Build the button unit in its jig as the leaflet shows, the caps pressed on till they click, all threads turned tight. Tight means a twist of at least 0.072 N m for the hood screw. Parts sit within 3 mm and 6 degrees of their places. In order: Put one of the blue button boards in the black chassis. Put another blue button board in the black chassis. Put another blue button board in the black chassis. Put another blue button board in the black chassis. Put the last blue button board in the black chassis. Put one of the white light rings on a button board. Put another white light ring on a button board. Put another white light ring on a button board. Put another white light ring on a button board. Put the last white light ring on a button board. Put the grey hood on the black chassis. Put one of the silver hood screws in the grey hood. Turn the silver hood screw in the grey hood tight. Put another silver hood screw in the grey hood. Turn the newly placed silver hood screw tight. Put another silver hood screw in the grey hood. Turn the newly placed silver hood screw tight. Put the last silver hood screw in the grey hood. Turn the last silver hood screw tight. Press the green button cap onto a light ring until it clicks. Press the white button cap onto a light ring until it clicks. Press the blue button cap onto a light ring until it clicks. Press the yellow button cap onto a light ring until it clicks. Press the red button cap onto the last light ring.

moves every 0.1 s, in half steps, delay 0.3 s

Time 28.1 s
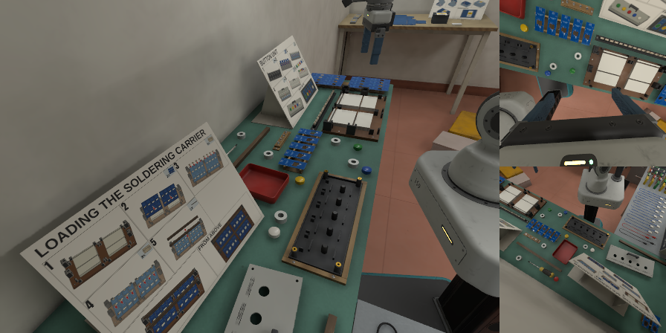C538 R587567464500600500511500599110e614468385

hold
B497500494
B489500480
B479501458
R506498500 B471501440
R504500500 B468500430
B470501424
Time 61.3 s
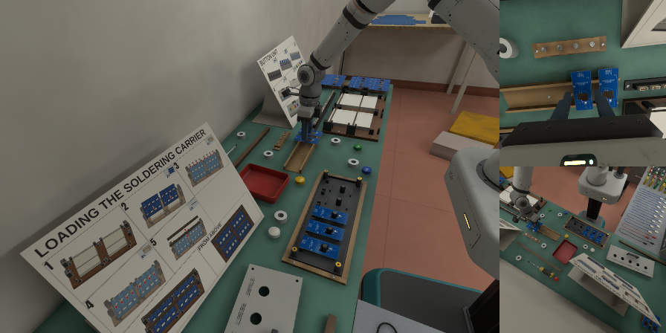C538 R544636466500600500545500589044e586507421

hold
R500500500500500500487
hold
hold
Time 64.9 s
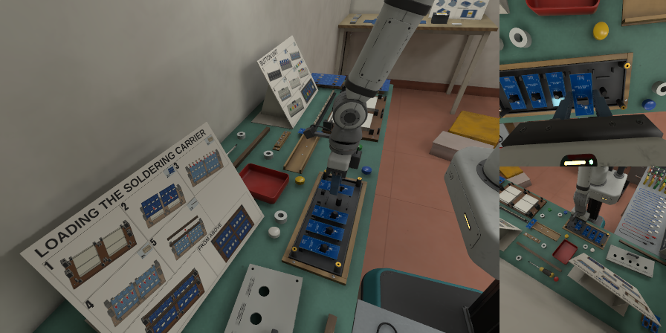C538 R550630386500600500544500590038e584485376

R500502500
hold
hold
hold
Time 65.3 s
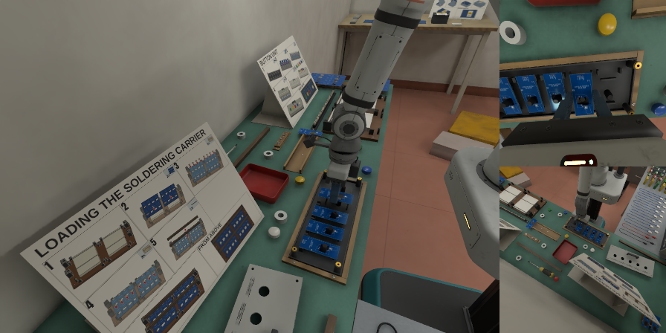C538 R551635385500600500544500590038e580488377

R500502500
R497504500
R497506500
R500508500
R500508500
R500508500
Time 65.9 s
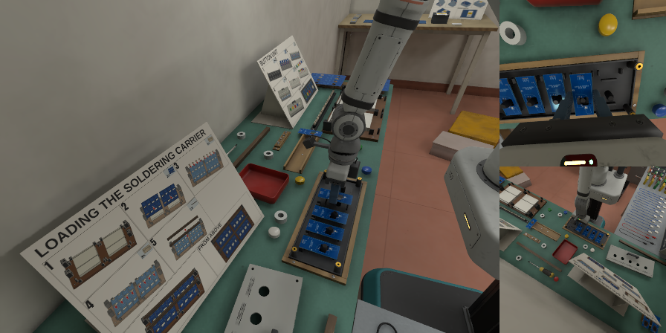C538 R550636385500600500544500590038e579489377

R500508500
R500508500
R500508500
R500508500
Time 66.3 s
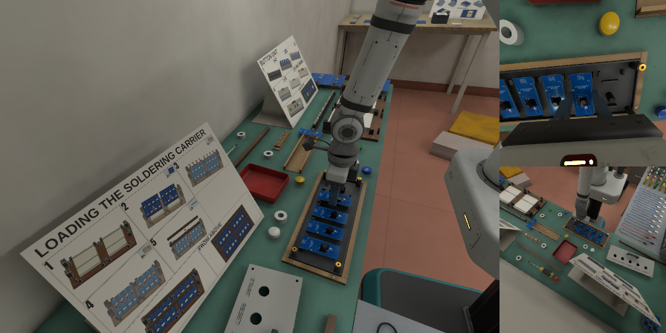C538 R550638385500600500544500590038e578490377

R500506500
R500506500
R500504500500500500510
R500500500500500500506
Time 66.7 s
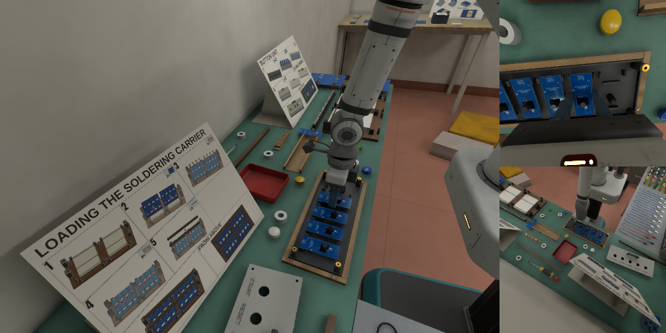C538 R550639385500600500544500590038e577491378

hold
hold
hold
hold
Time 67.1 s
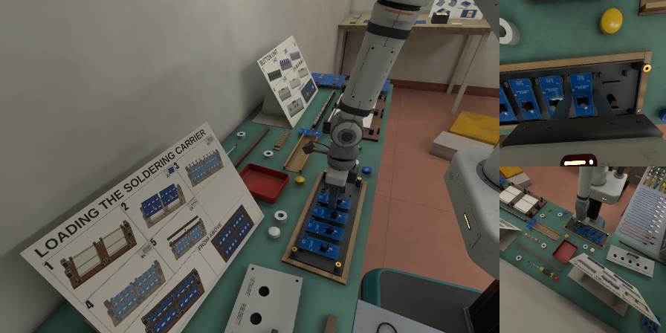C538 R550640385500600500544500590044e576492378

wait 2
R500482500
R501462504
R503444525
R501440550
R500458580
R500484600
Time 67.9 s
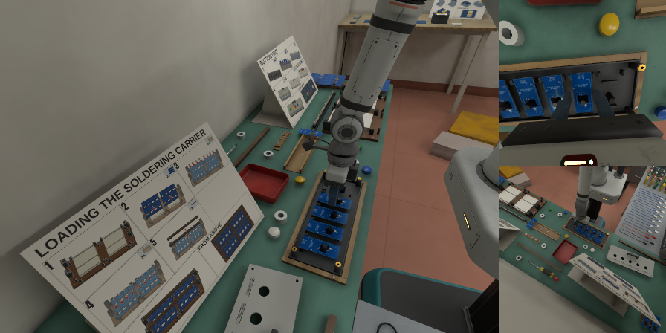C538 R550636385500600500544500590044e579489377

R498496609
R499500610
R501500609
R499500610
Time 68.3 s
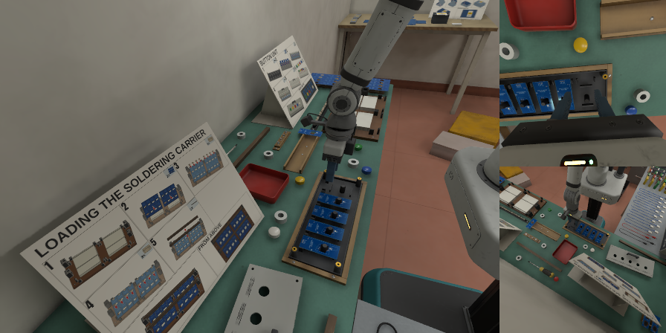C538 R550627401500600499544501590044e588485385

R499500610
R501500609
R501500609
R501500609503502500500
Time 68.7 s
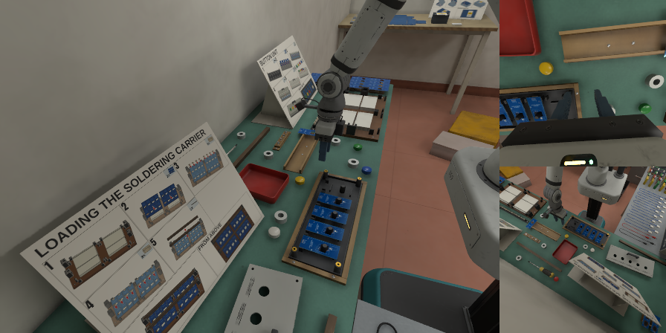C538 R550627425500600499544501590044e589489398

R498500609
R500500608
R501500602
R501502592
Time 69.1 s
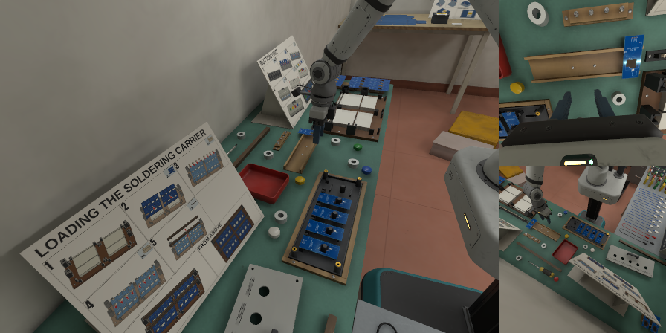C538 R550627449500600499545501589044e591494410

R499510569
R499520547
R500524524
R500522507
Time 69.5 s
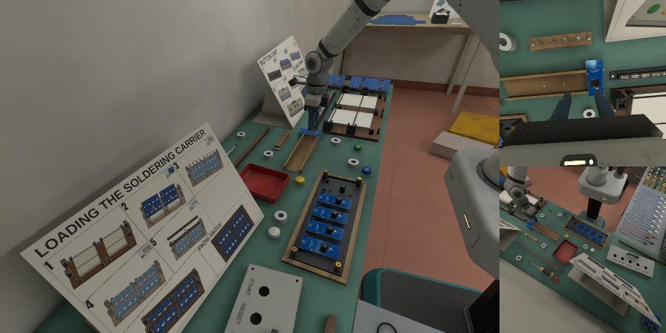C538 R550627471500600500545500589044e592502421

hold
hold
R500500500
hold
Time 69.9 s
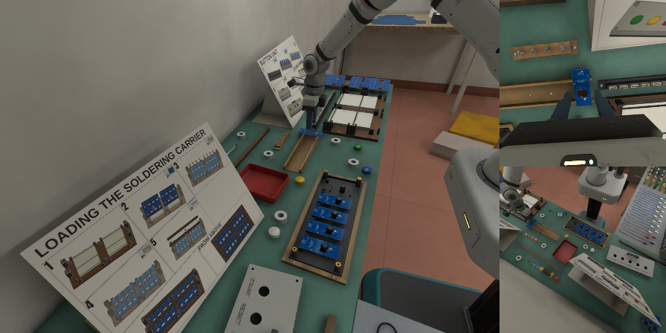C538 R550632478500600500545500589044e591508425

hold
hold
R500508500
R499520498
R499528498
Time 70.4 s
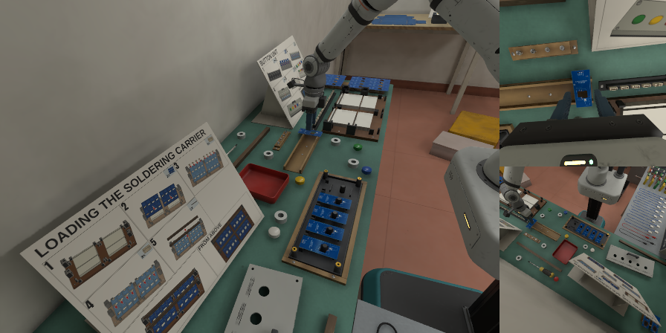C538 R550633478500600500545500589044e591508426

R500528500
R500520500
R500512500499498498500
hold
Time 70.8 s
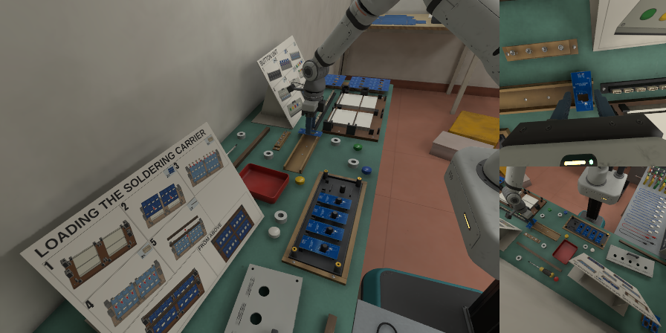C538 R550637478500600500545500589044e590510427

R502502499500500500500
hold
R500500500500500500487
hold
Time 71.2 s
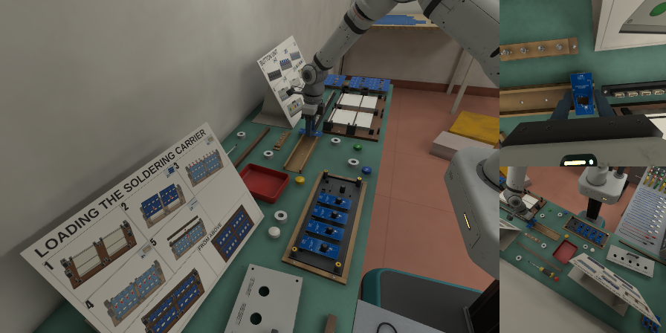C538 R550640478500600500544500590044e589513428

hold
hold
hold
hold
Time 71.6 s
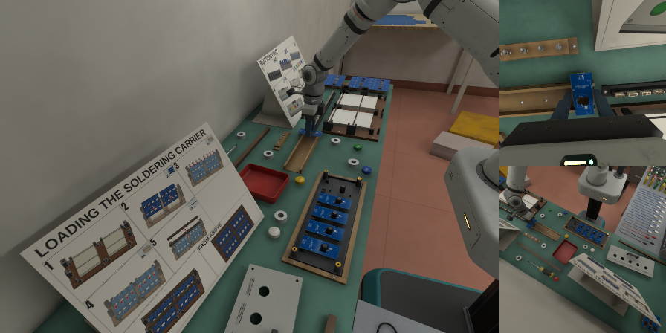C538 R550640478500600500544500590039e589513428

hold
R500498500500500500504
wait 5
R502484499
R502466496
R502448479
R503442456
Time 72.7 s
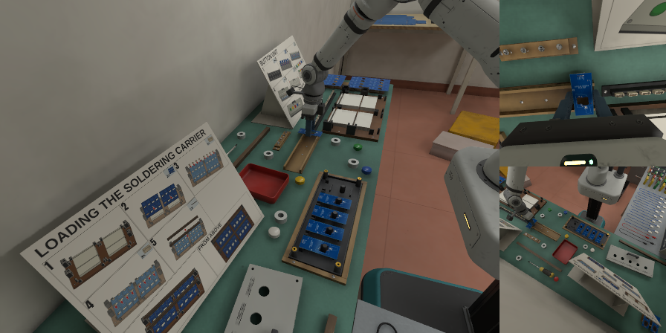C538 R550639478500600500544500590038e589513428

R505456428
R508480407
R509496398
R509500398
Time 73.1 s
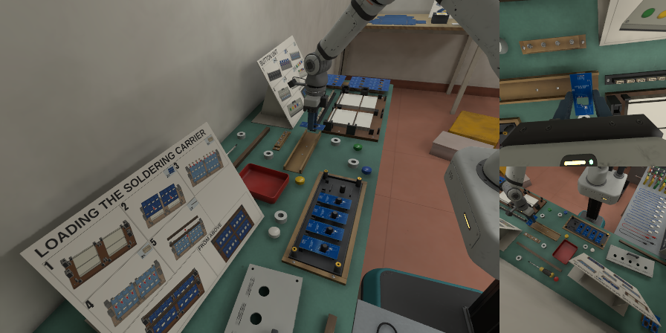C538 R551628471500600500544500590038e592504422

R509500398
R509500398
R508500397
R508500397
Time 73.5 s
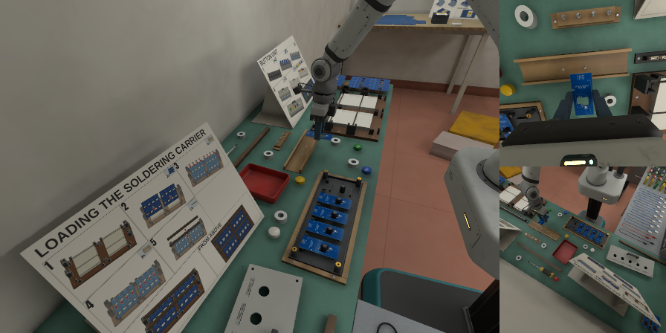C538 R553627449500600500544500590038e592495411

R509498398
R509500398
R508500399
R508500404
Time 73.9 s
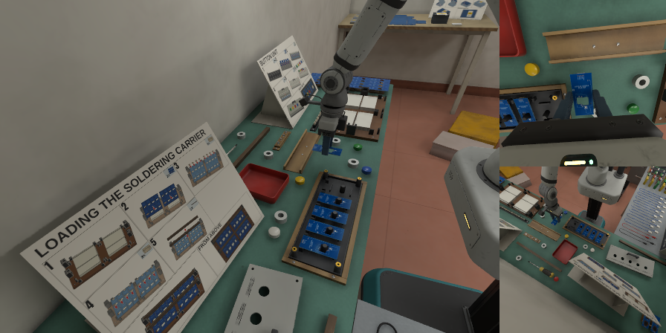C538 R554627426500600500544500590038e591488400

R509504418
R507512437
R503526459
R501536480
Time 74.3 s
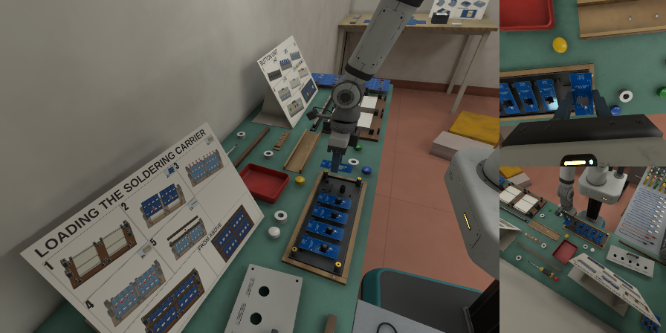C538 R556627405500600500544499590038e590484388

R500532493
R500520497
R500510500
hold
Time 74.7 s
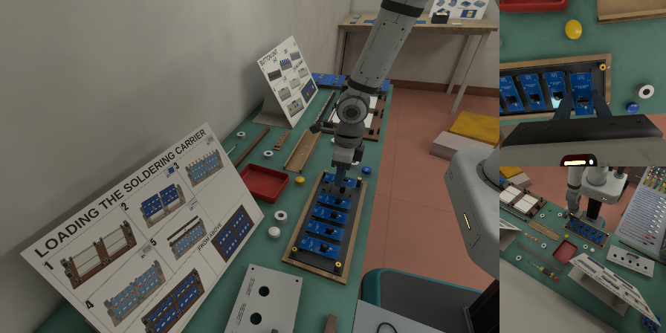C538 R557633397501600500544500590038e586486385

hold
hold
hold
R500500500
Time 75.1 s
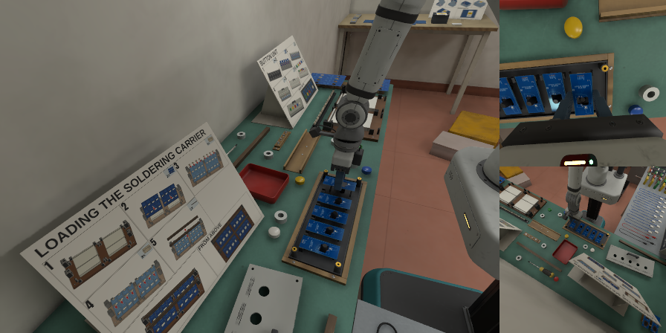C538 R557635397500600500544500590038e583488386

R498504501
R498506501
R498508501
R500508500
R500508500
R500508500501498502500
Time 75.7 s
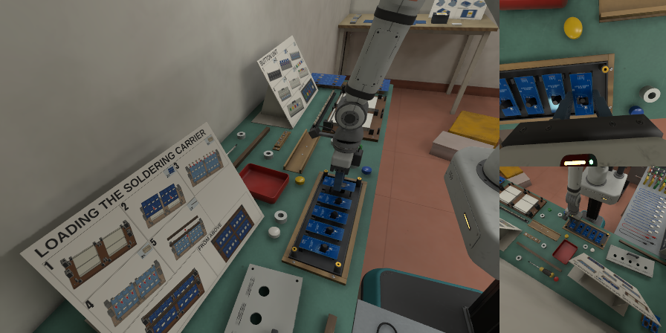C538 R556636397500600500544500590038e583489386

R500508500
R500508500
R500508500
R500506500
